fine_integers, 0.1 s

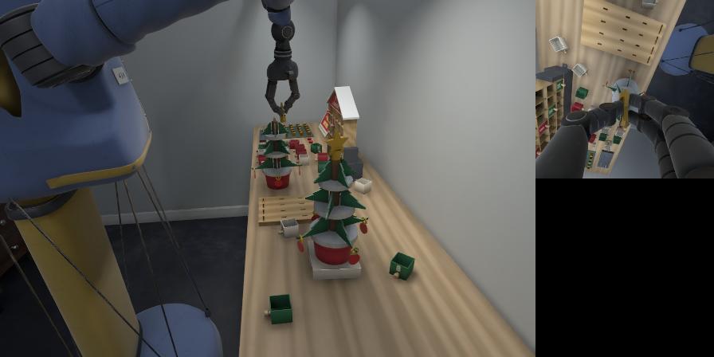R 651 107 364, 0 17 -98, -100 -1 0, 0, tips 0 -11 176, 15 12 177, -15 11 178. Base. Camera 344 -969 611, 19 88 -43, 97 -24 -6
65068,10691,36449,-21429,21169,1859,5,0,-1106,17618,1517,1216,17743,-1517,1081,17785,0,0,0

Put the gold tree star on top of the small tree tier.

66186,13814,37595,-20492,21910,1907,0,0,933,16596,1517,-281,17128,-1517,-563,17077,2,-3,-1
